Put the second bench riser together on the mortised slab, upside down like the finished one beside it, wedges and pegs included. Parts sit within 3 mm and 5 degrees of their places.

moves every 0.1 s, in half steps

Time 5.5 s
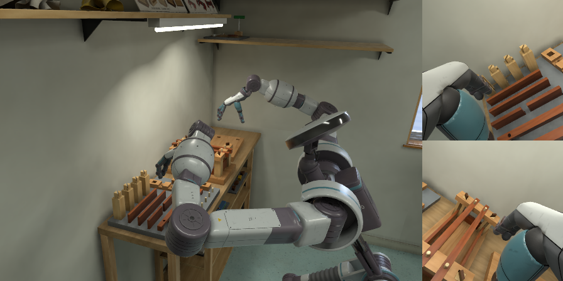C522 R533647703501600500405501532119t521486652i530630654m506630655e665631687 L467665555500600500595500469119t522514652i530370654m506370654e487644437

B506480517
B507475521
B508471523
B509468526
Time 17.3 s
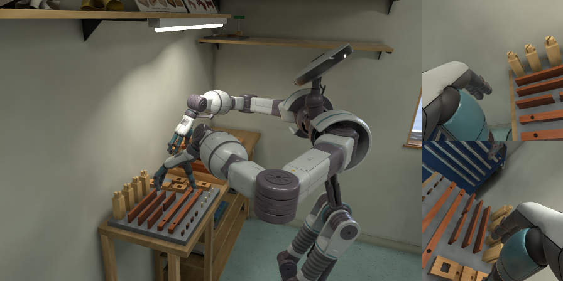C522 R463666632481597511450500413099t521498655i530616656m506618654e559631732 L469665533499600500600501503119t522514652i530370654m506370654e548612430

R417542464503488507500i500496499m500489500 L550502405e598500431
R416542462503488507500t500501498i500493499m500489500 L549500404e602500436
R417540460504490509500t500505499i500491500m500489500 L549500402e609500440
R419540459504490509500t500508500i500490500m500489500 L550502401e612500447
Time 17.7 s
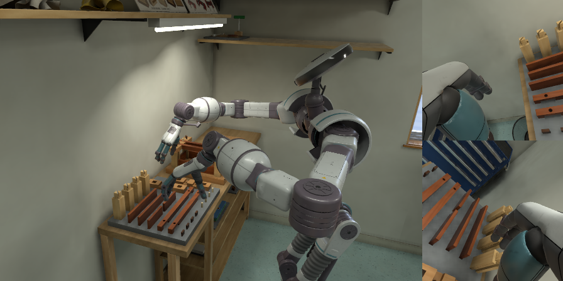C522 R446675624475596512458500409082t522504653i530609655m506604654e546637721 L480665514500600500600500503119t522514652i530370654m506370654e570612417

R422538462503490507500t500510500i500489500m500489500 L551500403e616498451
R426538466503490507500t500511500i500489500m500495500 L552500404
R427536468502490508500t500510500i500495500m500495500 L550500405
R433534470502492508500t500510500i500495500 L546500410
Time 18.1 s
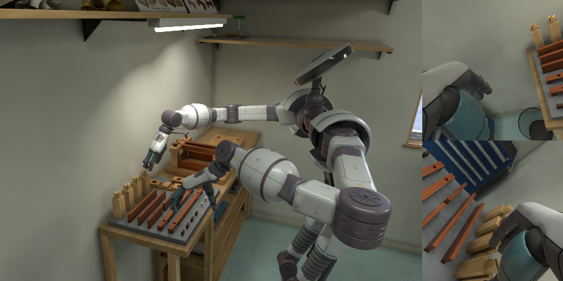C522 R430682616470595512465500406059t522517653i530597655m506595654e536641710 L491665494500600500600500502119t522514652i530370654m506370654e594612408

R457522480t500501500m500498500 L528500442
R483508492502498504500t501510499i500489499m500495499 L509500478
Rt500501500i500498500m499500500 L500500500
Rt500504500i500498500m500499500
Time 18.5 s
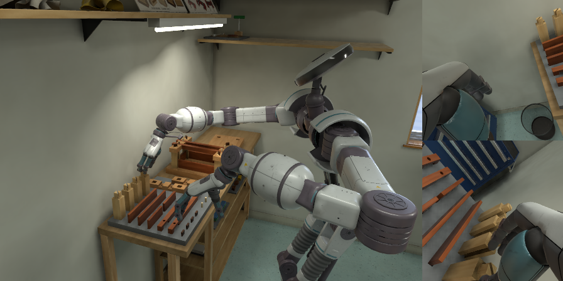C522 R424685614468594512467501406045t522525653i530589654m506590654e532643705 L495665486500600500600500503119t522514652i530370654m506370654e604612406

Rt499498500i500504500m500502500
Ri500502500
R501498497m500501500
R501498497
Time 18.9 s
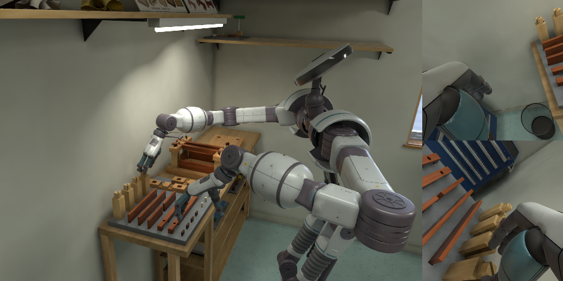C522 R424685614468594512467500406049t521523653i530593654m506592654e532643705 L495665486500600500600500503119t522514652i530370654m506370654e604612406

hold
hold
R501500502
hold
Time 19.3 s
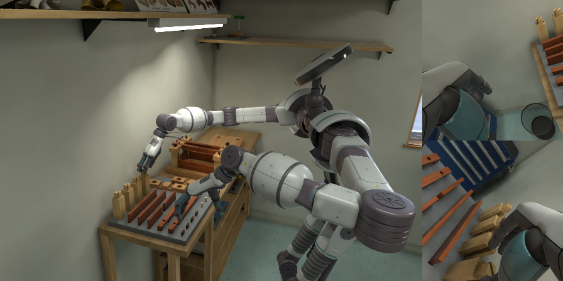C522 R424685614468594512467500406049t521523653i530593654m506592654e532643705 L495665486500600500600500503119t522514652i530370654m506370654e604612406

R496512502
R486536504
R479558508t500504500i500497500m500497500
R477566511t500505500i500495500m500495500e497520488
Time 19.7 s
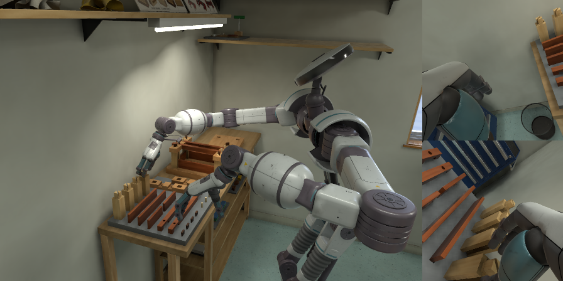C522 R422691615468594512467500406048t521523653i530592654m506592654e532646704 L495665486500600500600500503119t522514652i530370654m506370654e604612406

R482550509500502500500t500505500
R491526504t500504500i500495500m500495500
Rt500504500i500495500m500496500
R502500499t500504500
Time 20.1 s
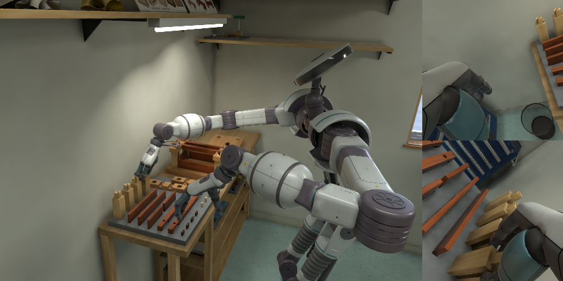C522 R419698616468594512466500406037t521529653i530586655m506586654e532648703 L495665486500600500600500503119t522514652i530370654m506370654e604612406

Rt500505499m500499500
Rt501517496i500491497m500496498
Rt502526492i500484495m500492497
Rt502522494i500486496m500493497
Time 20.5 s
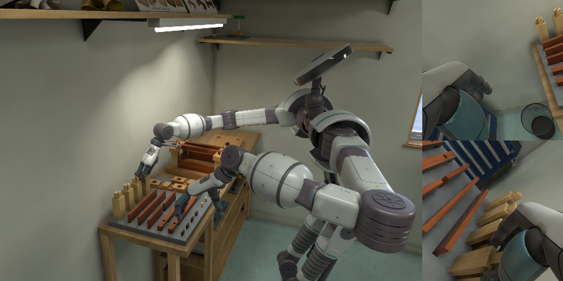C522 R420698616468594512466500406032t521532653i530584654m506585654e532648703 L495665486500600500600500503119t522514652i530370654m506370654e604612406

Ri500485497m500492498
Rt502520495i500486497
R500490500t502519495
R500476500t501517496i500488497m501493498
R500460500t501515496i500490497m501495498
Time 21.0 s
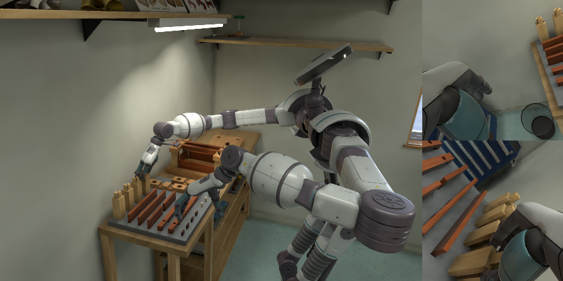C522 R420696616468594512466500406032t522532653i530584655m506584654e532647703 L494665486500600500600500503119t522514652i530370654m506370654e604612406

R500456500t500513498i500491498m500495499
R500466500t500511498i499492498m500496499
R500482500
Rt501511498i500493499
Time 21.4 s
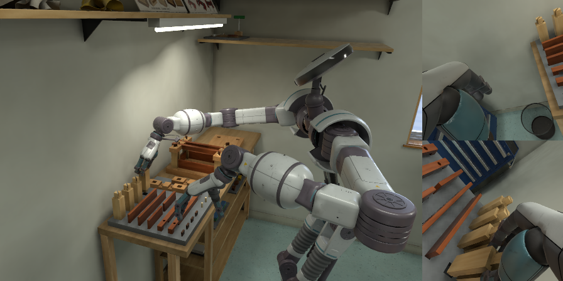C522 R420689616468594512466500406033t521531653i529584654m506584654e531644703 L495665486500600500600500503119t522514652i530370654m506370654e604612406

Rt501509498i500494499m500497499
hold
R502500499t500507498i500495498
Ri500496499
R503502501
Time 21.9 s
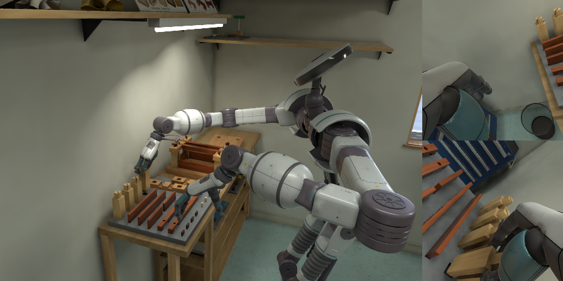C522 R420689616468594512466500406034t522530653i530584654m506584654e531645703 L495665486500600500600500503119t522514652i530370654m506370654e604612406

Rt501511498i500493499m500496499
Rt501515497i500490498m500495499
Rm500495498
hold
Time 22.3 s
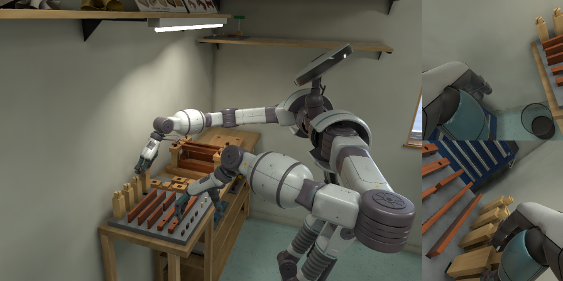C522 R420690616468594512466500406033t522531653i530584655m506584654e531645704 L495665486500600500600500503119t522514652i530370654m506370654e604612406

R504494503t500512498i499492498 L502500499
R523468525t500511498i499493498m500496499 L505500491
R545436549500498500500 L508500485
R560418567t500510498i500494498m500497499e550458567 L512498483
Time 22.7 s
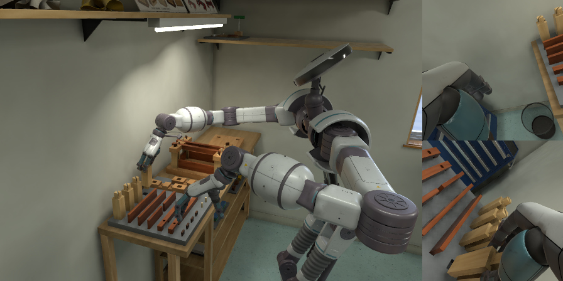C522 R424684620468594512466501406033t521531653i529584654m506584654e535642709 L495666484500600500600500503119t522514652i530370654m506370654e606612406

R563416568t501509498i500494499e553456566 L514498482
R560418567e554458563 L513500481
R558420566e556462558 L510502480
R558424566499498498500e557464555 L508502480
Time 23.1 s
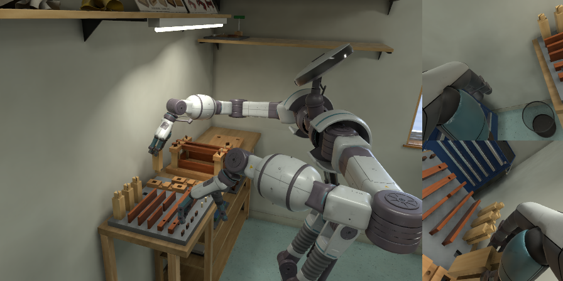C522 R437668634468594512467500406033t522531653i529584655m505584654e546634722 L498666481500600500600500503119t522514652i530370654m506370654e611612405

R559420567 L508498479
R566430573 L510500480
R570438578 L511498481
R577458583t500509498 L511500481
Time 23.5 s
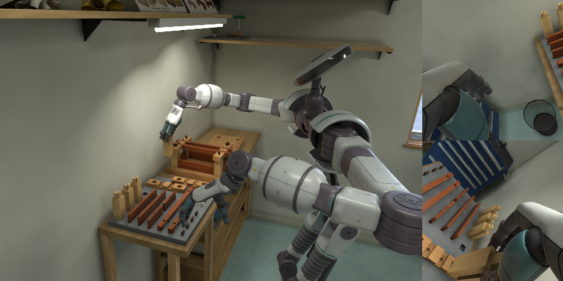C522 R450653649467594511468500405033t522531653i529584655m505584654e560627733 L500665477500600500600500503119t522514652i530370654m506370654e616612405

R579476587499498498500 L511500481
R580488588 L510500480
R580494588 L510500480
R580498588499498498500 L510500480
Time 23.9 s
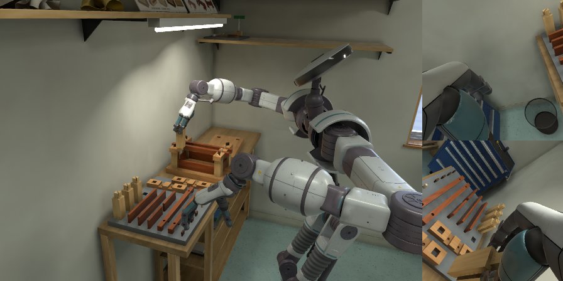C522 R466650666467594510468499405033t522531653i529584655m505584654e581622743 L502665473500600500600500503119t522514652i530370654m506370654e621611404

R580500588 L511500481
R580500588 L510500480
R582500589 L509500482
R580498590 L508500480
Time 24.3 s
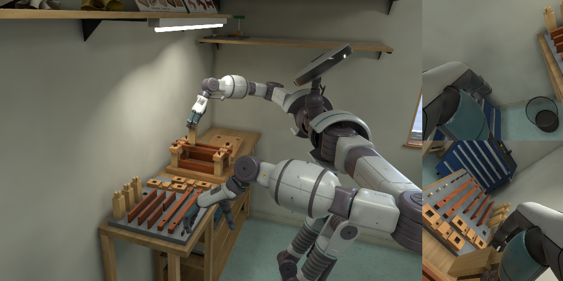C522 R482650684467594510469499405033t521531653i529584655m505584654e606612749 L504665469500600500600500503119t522514652i530370654m506370654e626611405

R580500588502498499500 L510500480
R579500587e604456499 L510500480
R579502587e601460494 L510500480
R577508588 L510498480
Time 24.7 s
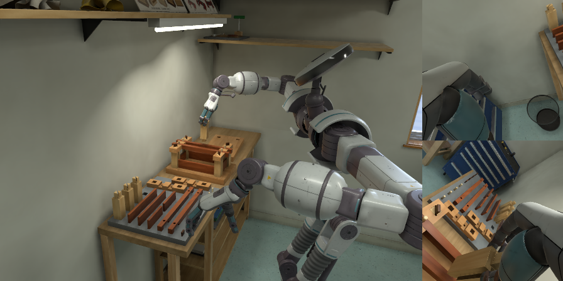C522 R498650702467594510470499405033t521531653i529584655m505584654e628602750 L506665465500600500600500503119t522514652i530370654m506370654e631610405

R577522588499498498500 L510500480e521508501
R574534582 L508500480
R571548579 L508500480
R566562575 L510500480
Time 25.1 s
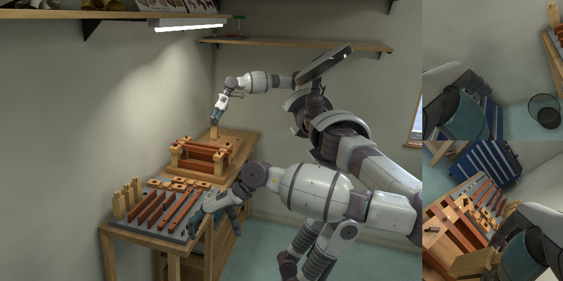C522 R512656717467594508471498404033t521531653i529584655m505584654e646596746 L508665461500600500600500503119t522514652i530370654m506370654e635611405

R565570571501500497500 L511500481
R563572568 L511500481
R561570568502498499500 L508500480
R561572568 L508500480
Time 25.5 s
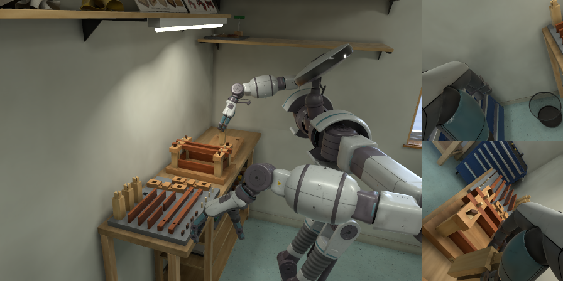C522 R527672734467594508472498404033t521531653i529584655m505584654e655594744 L510665457500600500600500503119t522514652i530370654m506370654e639611406

R560572567 L508500480
R553570555 L510500480
R539564541 L511502481
R521542521 L511502481
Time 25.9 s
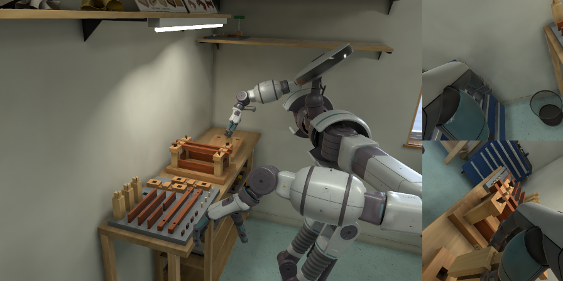C522 R537686745467594508472498404033t521531653i529584655m505584654e659596743 L513665453500600500600500503119t522514652i530370654m506370654e644611406

R508518507 L508500480
R500504500 L505500487
hold
L500500500
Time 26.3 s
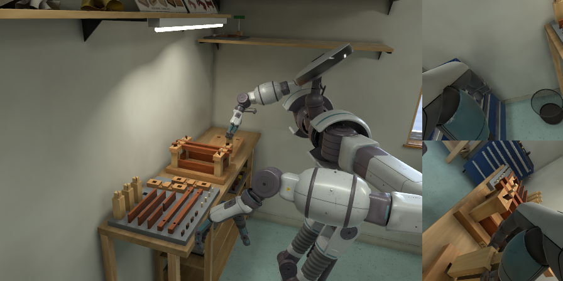C522 R538689746467594508472499404033t521531653i529584655m505584654e659596743 L514666450500600500600500503119t522514652i530370654m506370654e646611407

hold
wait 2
R500498500
hold
R498498501
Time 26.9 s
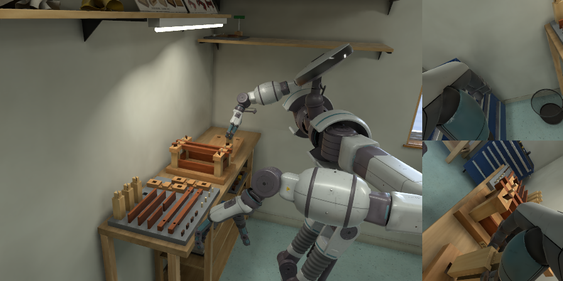C522 R538689746467594508472499404033t521531653i529584655m505584654e659596743 L514665450500600500600500503119t522514652i530370654m506370654e646611407

hold
hold
hold
R501502497501498497500
R502504495
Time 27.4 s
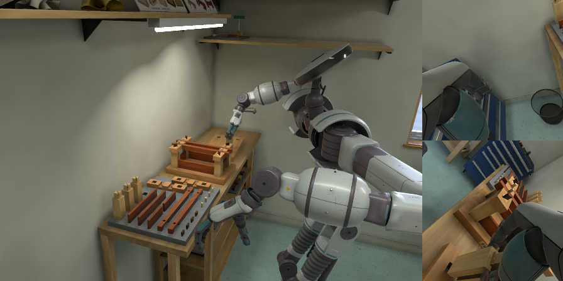C522 R538689746468594508473499404033t521531653i529584655m505584654e658596743 L514665450500600500600500503119t522514652i530370654m506370654e646611407

R500504496501500497500t499509498m501497499
hold
hold
hold
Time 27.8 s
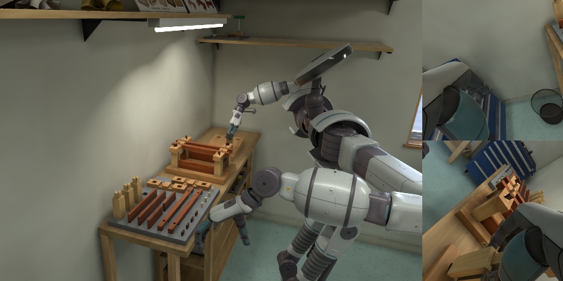C522 R538690746469595509473500404033t521531653i529584655m506585654e658596743 L514665450500600500600500503119t522514652i530370654m506370654e646611407

R502504499
R502508499
R502512499
R500512500
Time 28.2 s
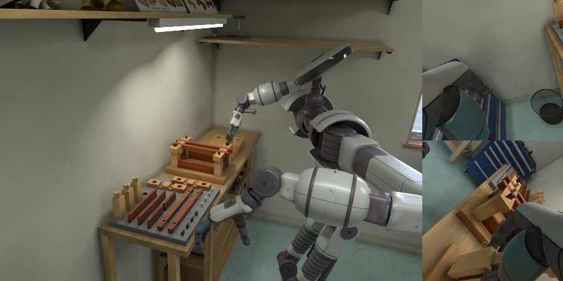C522 R539691746469595509473500404033t520531653i529584655m506585654e658596743 L514665450500600500600500503119t522514652i530370654m506370654e646611407

R500508500
hold
hold
R500510500500502500500t501510498
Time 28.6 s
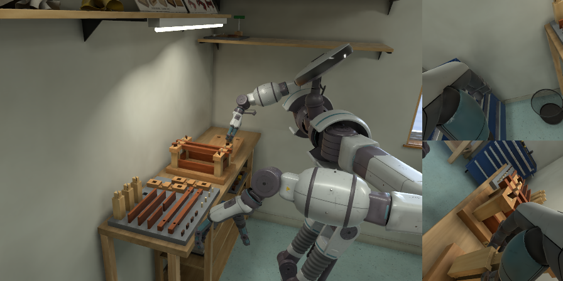C522 R539692746469595509473500404033t520531653i529584655m506585654e657596743 L514665450500600500600500503119t522514652i530370654m506370654e646611407

R500520500500504500500
R500522500
R501516502t501507499i500495499m500497499
R501504502t500502500i500498500m500499500
